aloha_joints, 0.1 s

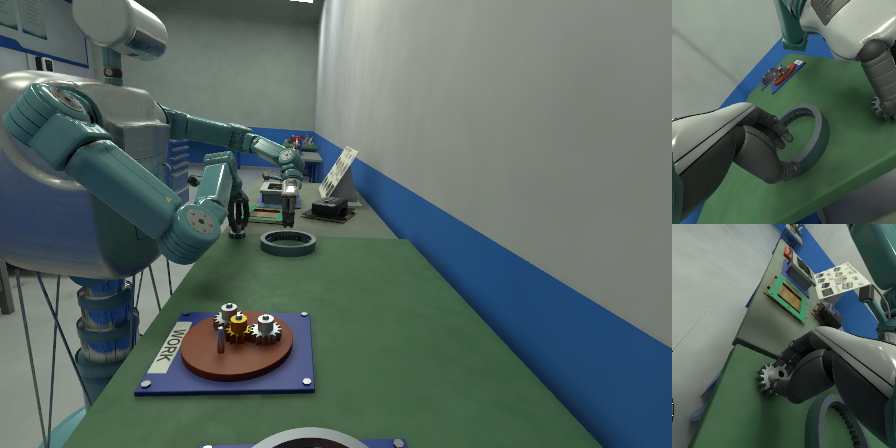R joints 55 6 -71 115 39 -81 21, 328 116 914, 0 0 -100, 35 94 0, 14, tips 15 34 123, 24 63 124, 5 62 124. L joints 86 48 -93 96 122 -44 -58, 480 115 934, 2 -21 -98, -7 97 -21, 31, tips 15 -23 124, 24 -70 126, 6 -70 125. Torso joints 304. Base. Camera 493 -936 1231, 12 96 -27, 99 -11 7
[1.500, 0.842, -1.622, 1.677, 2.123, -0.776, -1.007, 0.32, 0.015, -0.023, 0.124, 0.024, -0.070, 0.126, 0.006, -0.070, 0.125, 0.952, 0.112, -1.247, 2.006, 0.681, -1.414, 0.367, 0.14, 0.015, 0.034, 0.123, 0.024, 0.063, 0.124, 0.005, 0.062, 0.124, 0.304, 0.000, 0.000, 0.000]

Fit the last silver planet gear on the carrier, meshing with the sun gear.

[1.500, 0.842, -1.622, 1.677, 2.123, -0.776, -1.007, 0.32, 0.015, -0.024, 0.125, 0.024, -0.070, 0.126, 0.006, -0.070, 0.125, 0.965, 0.105, -1.236, 2.015, 0.694, -1.435, 0.374, 0.00, 0.019, 0.061, 0.111, 0.022, 0.049, 0.119, 0.006, 0.048, 0.118, 0.304, 0.000, 0.000, 0.000]
